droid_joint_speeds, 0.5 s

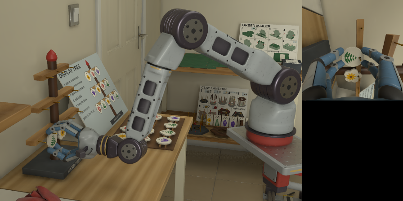R joints -7 57 105 43 -77 -13, 1029 -71 122, 83 -56 1, 0 1 100, 41, tips 19 -28 146, 18 29 146, -18 30 146, -18 -29 146. Torso joints 385. Base. Camera 1152 1109 614, -33 -89 -30, -94 34 2

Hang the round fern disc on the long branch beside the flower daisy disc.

[0.00, 0.00, 0.00, 0.00, 0.00, 0.00, 0.64, 0.001, -0.021, 0.005, 0.000, 0.030, 0.007, 0.000, 0.030, 0.007, 0.000, -0.030, 0.007, 0.000, 0.000, 0.000, 0.000]
